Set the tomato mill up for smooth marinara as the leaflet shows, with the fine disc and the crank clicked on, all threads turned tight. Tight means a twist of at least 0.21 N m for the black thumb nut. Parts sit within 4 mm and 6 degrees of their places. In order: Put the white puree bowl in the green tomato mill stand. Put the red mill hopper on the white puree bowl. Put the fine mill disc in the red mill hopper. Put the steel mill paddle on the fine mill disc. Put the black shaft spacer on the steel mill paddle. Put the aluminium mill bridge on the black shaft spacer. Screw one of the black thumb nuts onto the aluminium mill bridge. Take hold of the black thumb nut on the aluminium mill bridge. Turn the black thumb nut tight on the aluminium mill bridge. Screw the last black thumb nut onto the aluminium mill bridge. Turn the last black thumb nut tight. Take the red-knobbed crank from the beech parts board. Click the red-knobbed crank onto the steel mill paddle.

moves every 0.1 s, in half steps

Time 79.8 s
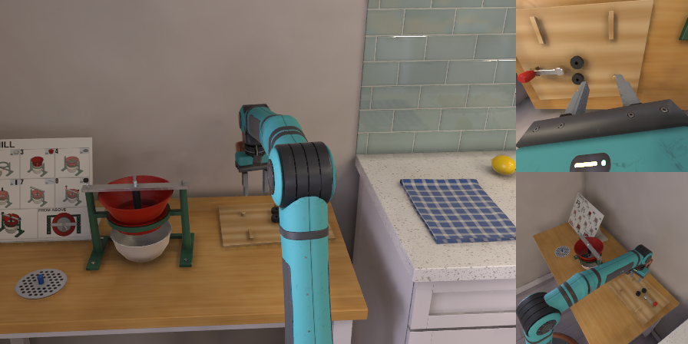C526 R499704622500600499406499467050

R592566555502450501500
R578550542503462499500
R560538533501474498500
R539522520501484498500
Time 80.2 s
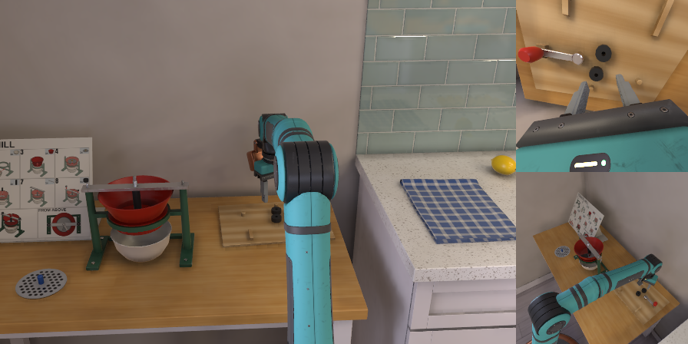C526 R511713629500600500415500447050

R523512512
hold
R504500500
hold
hold
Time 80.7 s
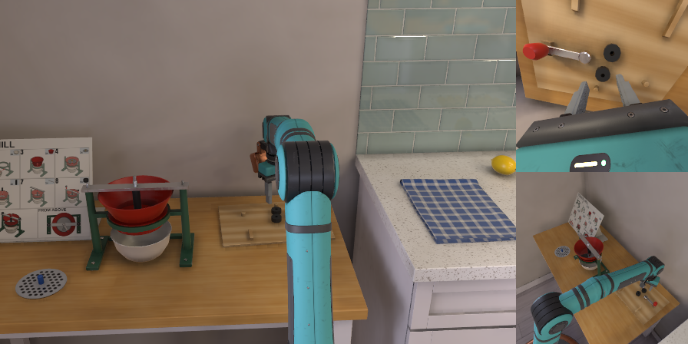C526 R513714630500600500416500446050

hold
hold
R497496498
R495496497
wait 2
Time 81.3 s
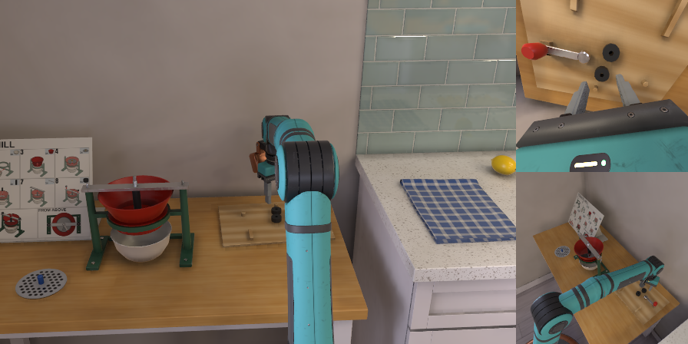C526 R513714630500600500416500446050

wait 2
R501506498
R501516498
R501534498
R499546497
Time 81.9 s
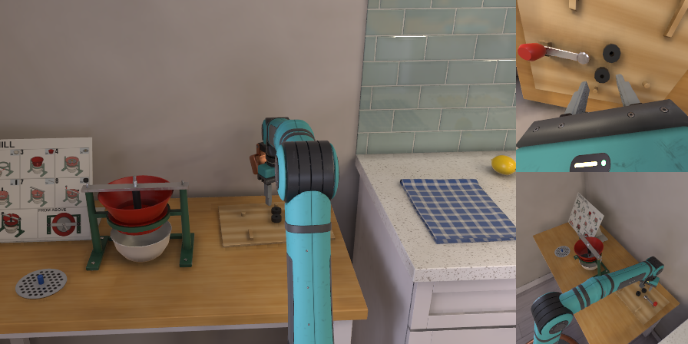C526 R513716630500600500416500446050

R499548497
R499542497
R499528497
R499518497
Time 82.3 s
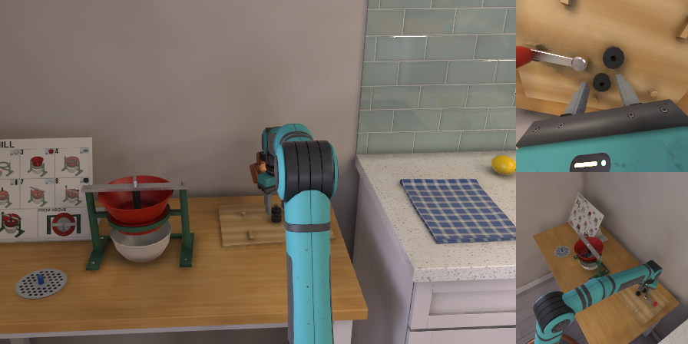C526 R513724630500600500416500446050

R500508500
hold
hold
R499498497500500500460
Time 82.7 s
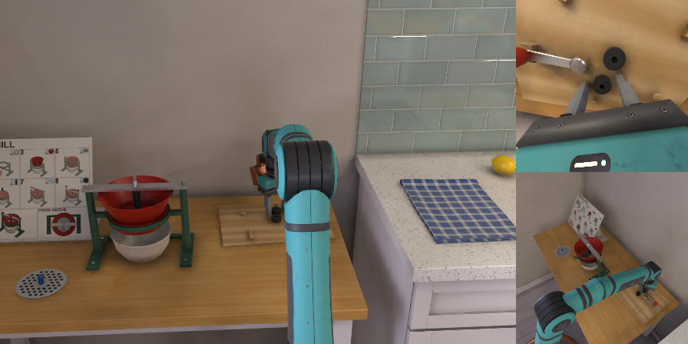C526 R513725630500600500416500446050

R499498497500500500460
R499498497500500500460
R498496499500500500490
R498496499500500500490
R498498499500500500490
R499498497
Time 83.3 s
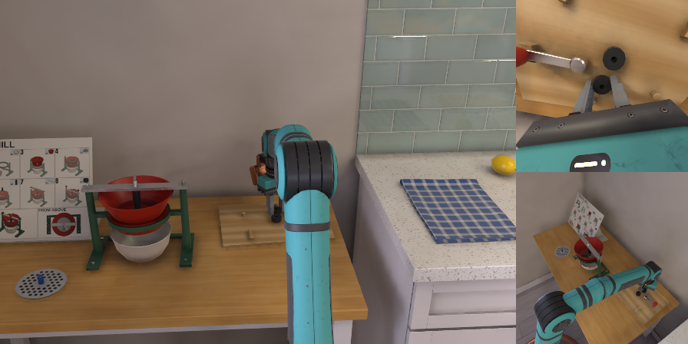C526 R513725630500600500416500446031

hold
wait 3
R501486498
R499470497500498500500
R495446497500492500500
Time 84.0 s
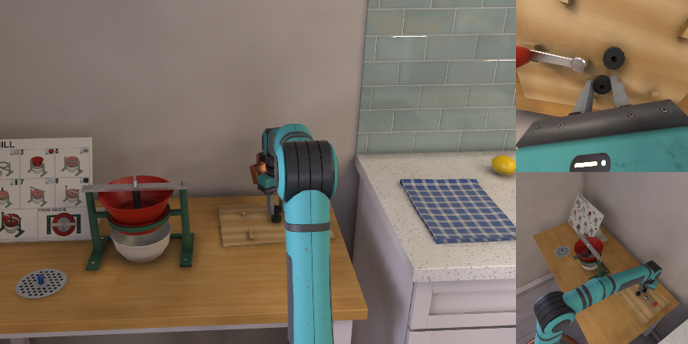C526 R513723630500600500416500445031

R485424493500482500500
R463406483500468500500
R440396470500452500500
R416398461500440500500
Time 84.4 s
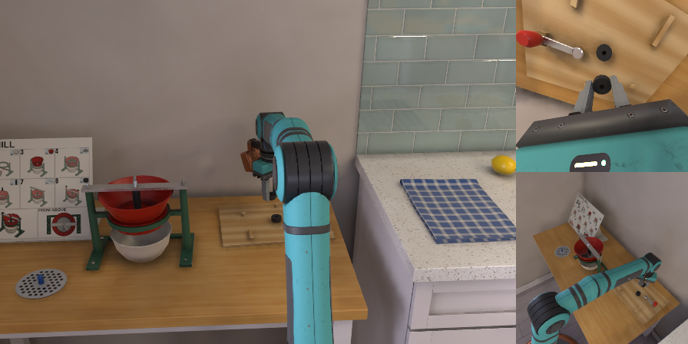C526 R507709627500600500428500431031

R401406455500430500500
R392414453500424500500
R388420450500420500500
R387424450498416501500
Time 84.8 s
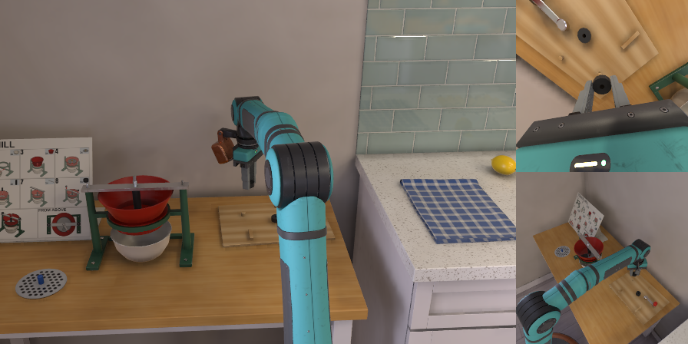C526 R490695620501600500463501407031

R386426450498412501500
R384430450498408501500
R382434450500406502500
R381434450500404502500
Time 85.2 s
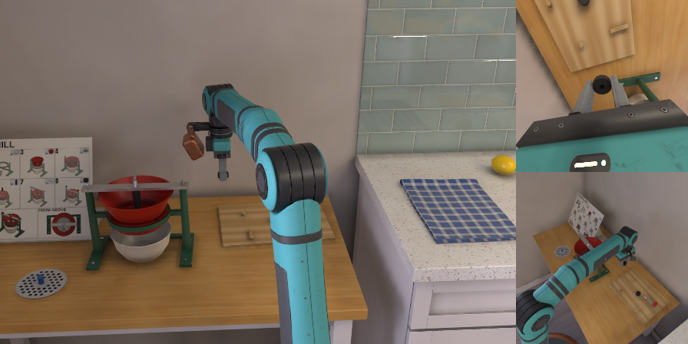C526 R473686613501600500507500400031

R379436447500402502500
R380436449500402500500
R378440448498402499500
R379440450498402499500
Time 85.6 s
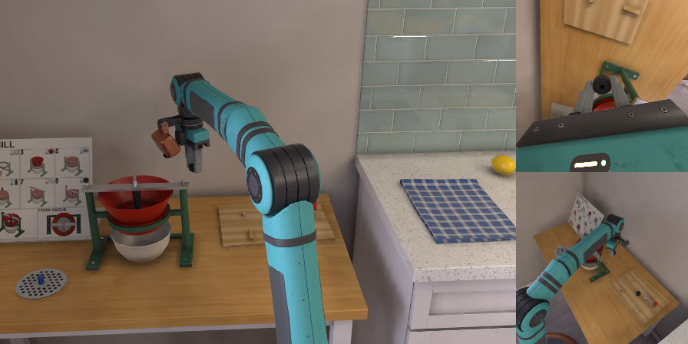C526 R451674604501600500564500423031

R378444450497402500500
R377446450499402501500
R375450449500404503500
R373454447498406501500
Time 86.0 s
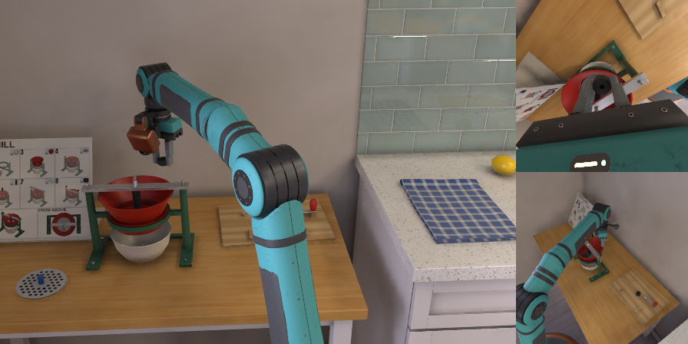C526 R431666596501600500595500467031

R372460448500410500500
R372466448500414500500
R369472448500418502500
R371482446500422502500
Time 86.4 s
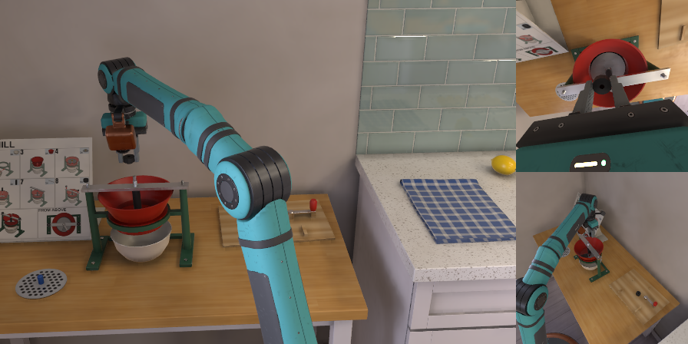C526 R410661588501600500599499515031

R370494447500428502500
R378510448500436502500
R391524454500444500500
R422536465500460500500
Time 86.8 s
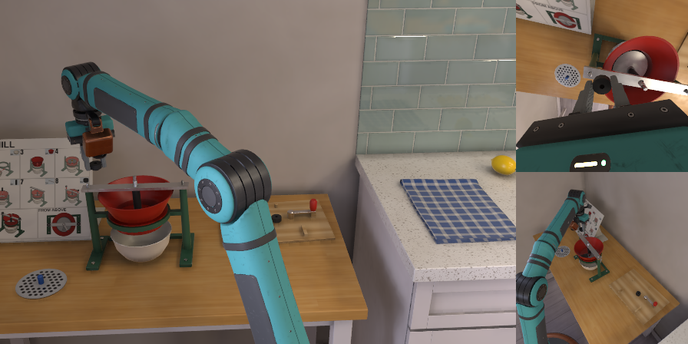C526 R390663580501600501587499549031

R452540480500476500500
R478534489499488502500
R496522495
R501512498
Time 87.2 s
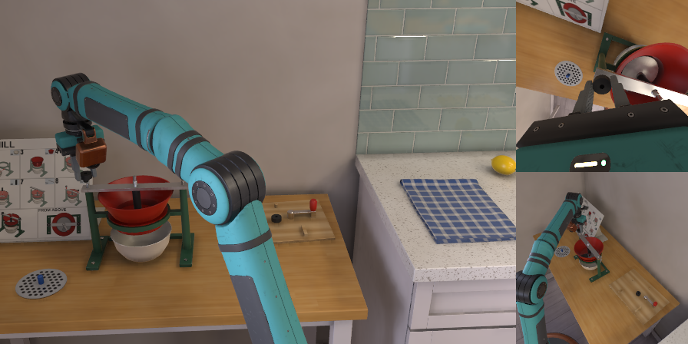C526 R386669578500600500583500556031

hold
hold
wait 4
R506496499
hold
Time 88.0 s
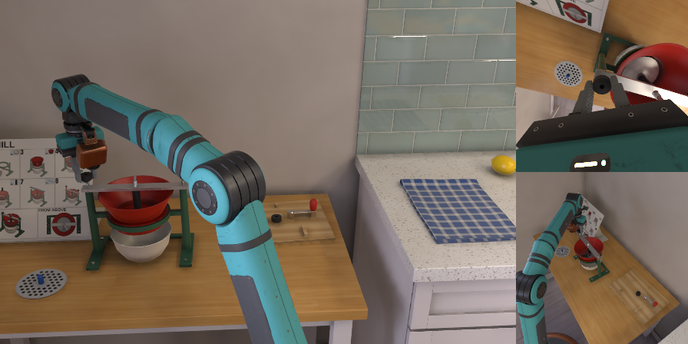C526 R386669578500600500583500556031

hold
R504496498
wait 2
R504498498
R502502497
R502506497
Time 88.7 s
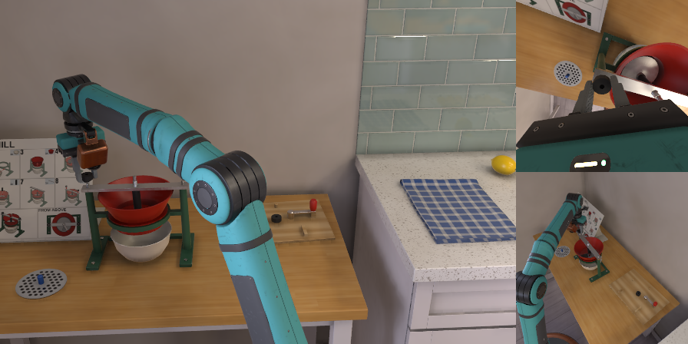C526 R386670578500600500583500556031

R502508497
R503510499
R503510499
R503510499
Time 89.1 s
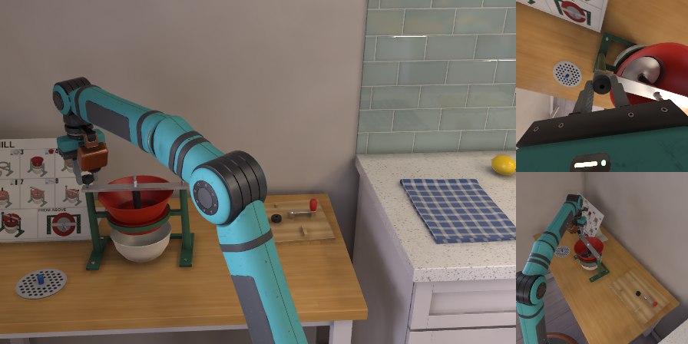C526 R386671578500600500583500556031

R503496499
R503494499
hold
hold
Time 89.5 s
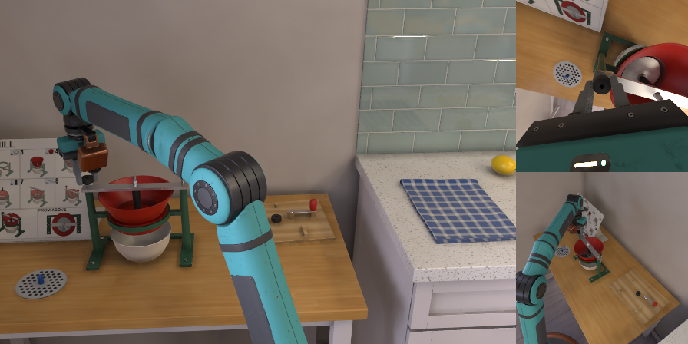C526 R386671578500600500583500556031

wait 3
R503492499
R503490499
hold
R502494497
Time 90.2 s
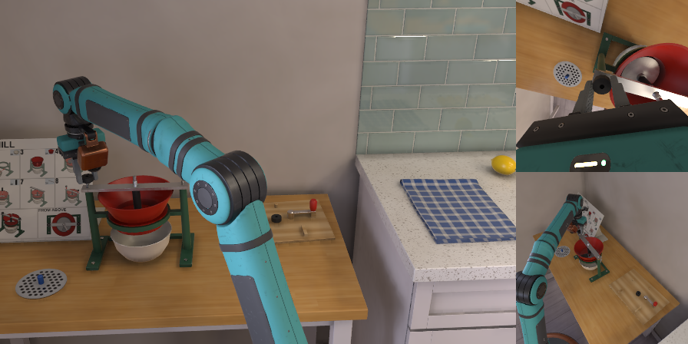C526 R386671578500600500583500556031

hold
R502496497
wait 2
R503498499
R503502499
R503506499
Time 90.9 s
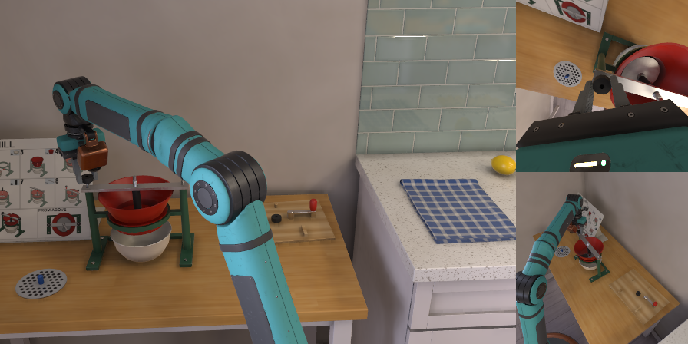C526 R386671578500600500583500556031

R501508498
R501508498
R501510498
R503494499
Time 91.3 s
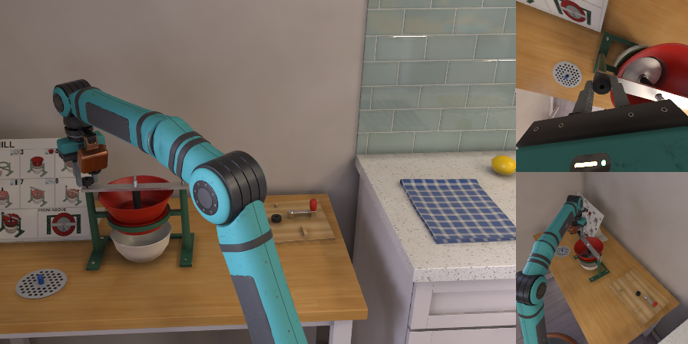C526 R386673578500600500583500556031

hold
hold
hold
hold
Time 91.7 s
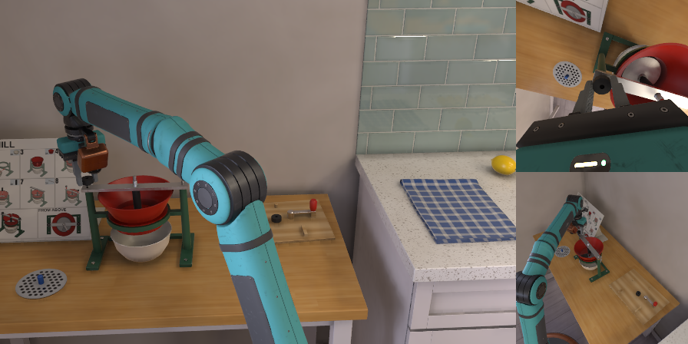C526 R386672578500600500583500556031

hold
R501494498
R501492498
R501490498
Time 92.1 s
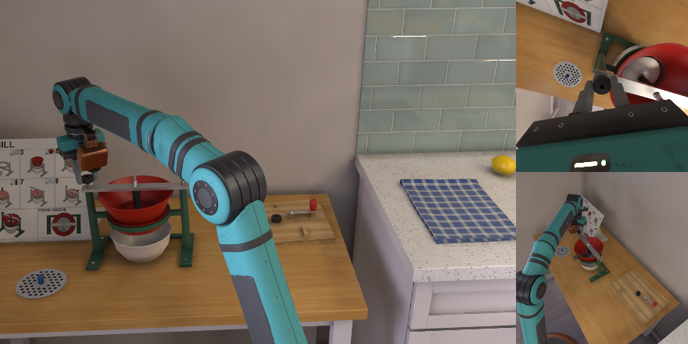C526 R386671578500600500583500556031

R503490499
R504492498
hold
hold
hold
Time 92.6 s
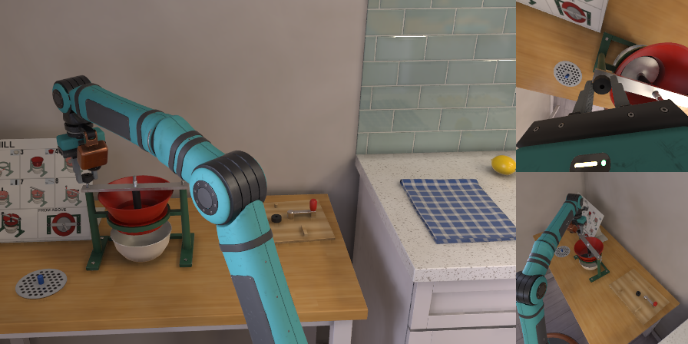C526 R386670578500600500583500556031

R501496498
hold
R501498498
R503502499
R503506499
R503510499
